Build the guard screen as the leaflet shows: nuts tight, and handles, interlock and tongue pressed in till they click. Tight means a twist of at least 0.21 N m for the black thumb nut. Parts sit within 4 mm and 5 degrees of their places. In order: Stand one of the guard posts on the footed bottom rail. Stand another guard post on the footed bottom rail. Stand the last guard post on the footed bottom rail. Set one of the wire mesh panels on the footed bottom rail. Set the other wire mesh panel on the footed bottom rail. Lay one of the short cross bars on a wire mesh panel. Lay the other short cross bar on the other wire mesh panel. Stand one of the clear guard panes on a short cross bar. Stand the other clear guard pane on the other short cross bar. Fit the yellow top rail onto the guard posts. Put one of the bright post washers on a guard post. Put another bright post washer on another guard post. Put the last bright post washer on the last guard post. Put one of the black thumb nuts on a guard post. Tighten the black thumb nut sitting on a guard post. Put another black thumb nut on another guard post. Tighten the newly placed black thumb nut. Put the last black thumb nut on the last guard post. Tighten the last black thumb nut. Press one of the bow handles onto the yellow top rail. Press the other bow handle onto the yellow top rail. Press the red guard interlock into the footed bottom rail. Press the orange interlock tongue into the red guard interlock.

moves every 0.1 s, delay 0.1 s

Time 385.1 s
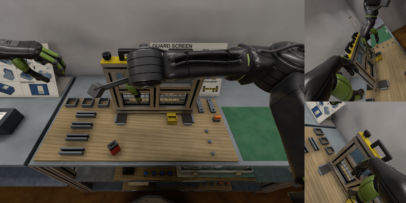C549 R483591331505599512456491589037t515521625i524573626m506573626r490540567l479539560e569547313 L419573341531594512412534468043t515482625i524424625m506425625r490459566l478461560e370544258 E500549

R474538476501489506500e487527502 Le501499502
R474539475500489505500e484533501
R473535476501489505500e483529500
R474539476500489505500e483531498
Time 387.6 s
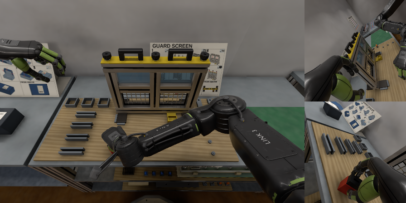C549 R460639312489599513435483574030t515524625i524569626m506570626r490540567l479539560e554581309 L419572341532594512412534468043t515482625i523424625m506425625r490459566l478461560e370543258 E500549

Rt500506500i500494500m500494500r500500499l500501500
Rt500504500i500495500m500495500
Rt500497500i500501500m500495500
Rt501505498i500499499m500499499
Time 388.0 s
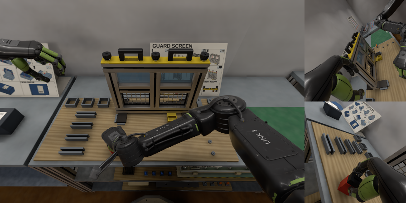C549 R460639312489598513435483574023t515527625i524565626m506566626r490540566l479540560e554580309 L419572341532594512412534468043t515482625i524424625m506425625r490459566l478461560e370543258 E500549

Rt501513496i499495498m500497498r500500498l500500498
Rt501519495i499491498m500495498r500500497
Rt501516496m500493498l500500497
Rm500493497r500500497
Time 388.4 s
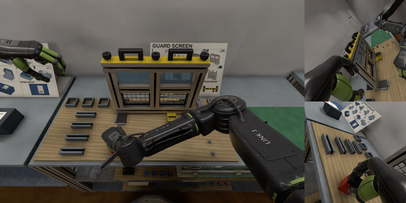C549 R460639312489599513435483574021t515530624i524565625m506566625r490540564l479540558e554580309 L419572341532594512412534468043t515482625i523424625m506425625r490459566l478461560e370543258 E500549

Rr500500497l501500498
Rm499493497l501501498
Rr499500497l500501498
hold
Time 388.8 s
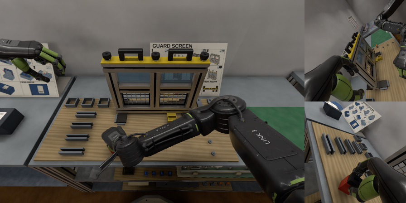C549 R460639312489599513435483574020t515529624i524565625m506565625r490540560l479541555e554581309 L420572341532594512412534468043t515482625i524424625m506425625r490459566l478461560e370543258 E500549

R501497500t502516495r500501497l500500498
R501490500
R504483500500501500500r500501498l500501498
R515480502500506500500
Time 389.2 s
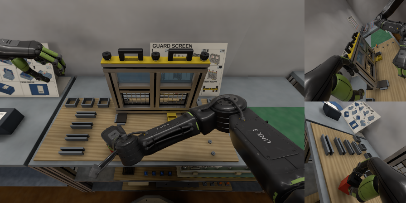C549 R460637312489598513435483574020t515530624i524565625m506565625r490541557l479541553e554580310 L419572341532594512412534468043t515482625i523424625m506425625r490459566l478461560e370543258 E500549

R528480507500512500500e516490503
R539485510500515500500r500501499l500500499e524493501
R545493510500516500500e529498498
R548502508500517500500e530504495
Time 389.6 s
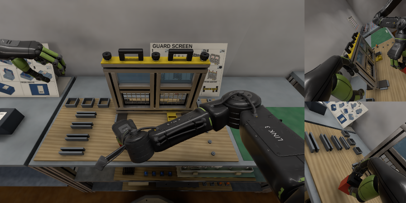C549 R475630317492598515452483586020t515530624i524565625m506565625r490542556l478542551e565577310 L420572341532594512412534468043t515482625i524424625m506425625r490459566l478461560e370543258 E500549

R547506507500517500500e529506493
R544503513500517500500e528502493
R541497523500517500500
R538492529500517499500
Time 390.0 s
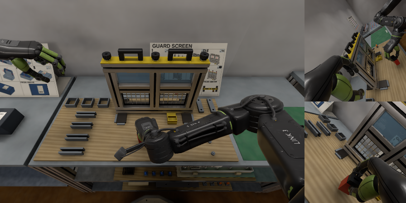C549 R492632322495598517472482594020t515530624i524565625m506565625r490542556l478542551e575578308 L419572341532594512412534468043t515482625i524424625m506425625r490459566l478461560e370543258 E500549

R537490531500517499500
R536489532500516500500e520488496
R536489532500514500500e521488495
R536489532501508500500e524488492
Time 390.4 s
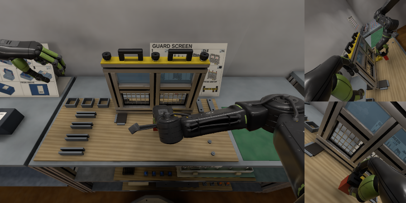C549 R510627337500599517498483599020t515530624i524565625m506565625r490542556l478542551e587573304 L419572341532594512412534468043t515482625i524424625m506425625r490459566l478461560e370543258 E500549

R536492530e527485490
R532496527
R526501522500500500500
R517507514
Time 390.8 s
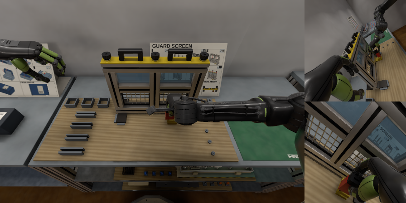C549 R522626348500598518500482598020t515530624i524565625m506565625r490542556l478542551e596569301 L419572341531594512412534468043t515482625i524424625m506425625r490459566l478461560e370543258 E500549

R509512507
R503509501
hold
hold
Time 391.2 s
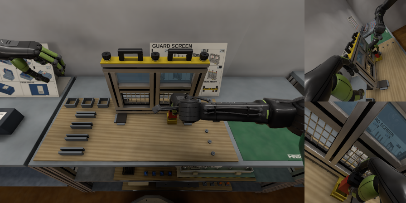C549 R525630351500598517501483598020t515530624i524565625m506565625r490542556l478542551e599570299 L419572341532594512412534468043t515482625i524424625m506425625r490459566l478461560e370543258 E500549

R501499499
R502500499
R502503498
R502506497500500501500
Ri499491497m500494498r499501500
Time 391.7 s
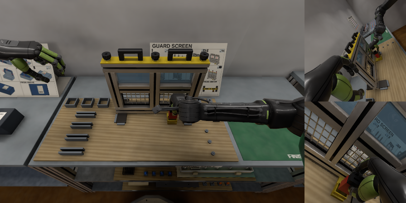C549 R526630351500598518501482598020t515530624i524565625m506565625r490542556l478542551e599571299 L419572341532594512412534468043t515482625i524424625m506425625r490459566l478461560e370543258 E500549

R501501498
hold
hold
hold
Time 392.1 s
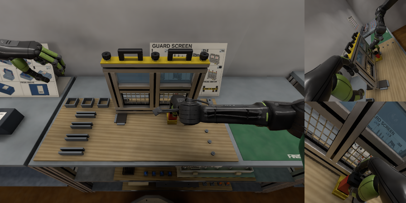C549 R526632350499598517501483598020t515529624i524564625m506565625r490543556l478542551e599572298 L419572341532594512412534468043t515482625i524424625m506425625r490459566l478461560e370543258 E500549

R501499500500501499500
R501500500
R501502499
R501504499
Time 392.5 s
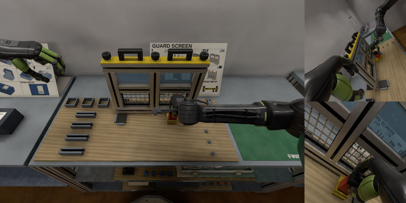C549 R526633351501598517501483598020t515529624i524564625m506565625r490543556l478542551e598572299 L419572341532594512412534468043t515482625i524424625m506425625r490459566l478461560e370543258 E500549

R501504499
hold
R501500499
hold
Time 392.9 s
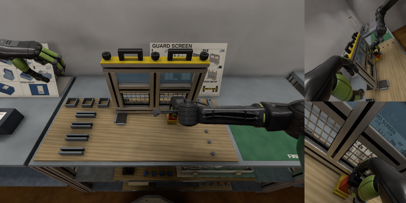C549 R526634351501598517501483598020t515529624i524565625m506565625r490543556l478542551e598573298 L419572341532594512412534468043t515482625i524424625m506425625r490459566l478461560e370543258 E500549

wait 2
R501502499t504524491i498488496m499490497
R501504499501500500500t505531487i497484495m499487495
R501505499
R501504499t504532487i498483494m500486494
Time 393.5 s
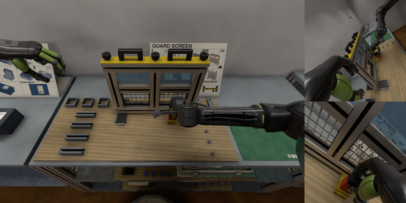C549 R526635351501598518501482598019t515530624i523565625m506565625r490543556l478542551e598574298 L419572341532594512412534468043t515482625i524424625m506425625r490459566l478461560e370543258 E500549

R501505500i498482494
R501506500
R501508499e498501501
R501510499
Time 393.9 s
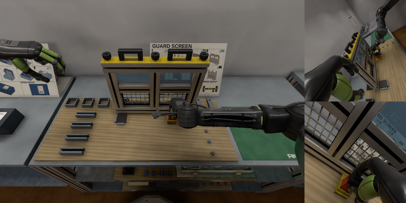C548 R526637351500598519501481598019t515530624i523564625m507565625r490543556l478542551e598574299 L419572341532594512412534468043t515482625i524424625m506425625r490459566l478461560e370543259 E500549

R501512500
R502512499i498484495m499485494
hold
R501512500
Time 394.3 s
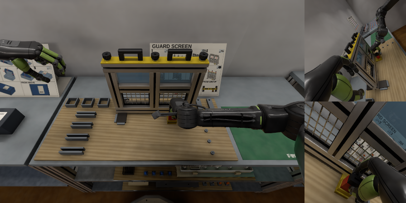C548 R525637352500598519502481598019t514530624i523564625m506565625r490543556l478542551e597574300 L419572342532594512412534468043t515482625i524424625m506425625r490459566l478461560e370543259 E500549

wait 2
R502506500499499499500 L514507501499500501500t500501500i500499500m500498500
R502502500t503524491i499488496m499489495 L528516500499500502500
R501502500t501508498i500495499m500496499 L538522499499500503500t500501500i500499500
Rt500499500i500501500m500501500 L543523498499500503500
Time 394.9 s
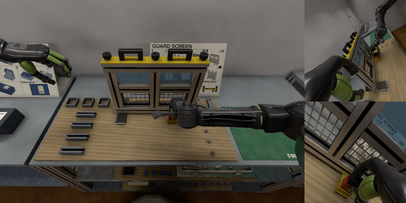C549 R526637351501598518501482598019t515530624i523564625m506565625r490543556l478542551e598574299 L425576341530595511411532468044t515483625i524423625m506423625r490459566l478461560e370543260 E500549

R501502499t500498500i499503500m500503500 L545524497499500503500
Rt500496500i499505500m500505500 L545524497499500503500
Rt500492500i500508500m500509500r500498503l501498502 L545525496499500504500e509494520
Rt500492500m500505500r500498506l501497503 L545525496499500504500e512492524
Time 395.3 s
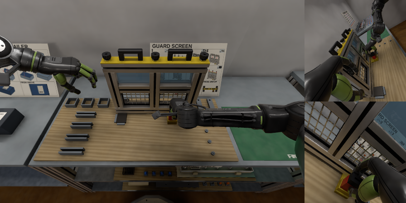C549 R526638351501598518501482598028t515526624i523568625m506569625r490543556l478541551e597574298 L445588340525596509409527467045t515483625i524423625m506423625r490459566l478461560e373542268 E500549

Rt500496500i501503500r500499504l501498505 L545524496500500503500e515493527
R501498498r500500502 L544525496500500503500
R501495498r500500502l501500503 L542527497499500503500
R501491498 L539528497499500503500
